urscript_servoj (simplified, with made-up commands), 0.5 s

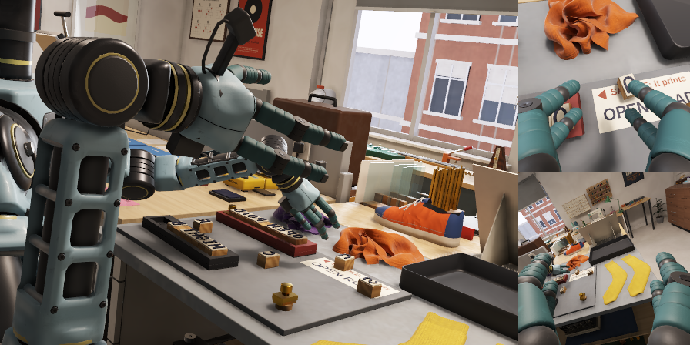R joints 21 35 48 143 -92 92 -65, 383 -294 397, 85 51 -12, 44 -82 -37, 112, tips 19 -66 131, 19 66 131, -19 66 131, -19 -66 131. L joints 44 41 -29 87 27 -74 128, 667 370 104, 67 21 -71, 31 -95 1, 52, tips 19 34 131, 19 -34 131, -19 -34 131, -19 34 131. Torso joints 684. Base. Camera 232 -885 458, 21 96 -19, 97 -19 13
right: servoj([0.3642, 0.6076, 0.8462, 2.4997, -1.6045, 1.6055, -1.1322])
right: rq_move(0)
right: set_thumb([0.019, -0.066, 0.131])
right: set_index([0.019, 0.066, 0.131])
right: set_middle([-0.019, 0.066, 0.131])
right: set_ring([-0.019, -0.066, 0.131])
left: servoj([0.7628, 0.7170, -0.5081, 1.5173, 0.4628, -1.2911, 2.2321])
left: rq_move(136)
left: set_thumb([0.019, 0.034, 0.131])
left: set_index([0.019, -0.034, 0.131])
left: set_middle([-0.019, -0.034, 0.131])
left: set_ring([-0.019, 0.034, 0.131])
set_torso([0.684])
set_base([0.000, 0.000, 0.0000])

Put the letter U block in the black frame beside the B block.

right: servoj([0.3650, 0.6060, 0.8500, 2.5017, -1.6003, 1.6070, -1.1317])
left: servoj([1.0635, 0.3275, -0.6428, 0.9034, 0.0997, -1.2673, 2.5089])
left: set_thumb([0.019, 0.035, 0.131])
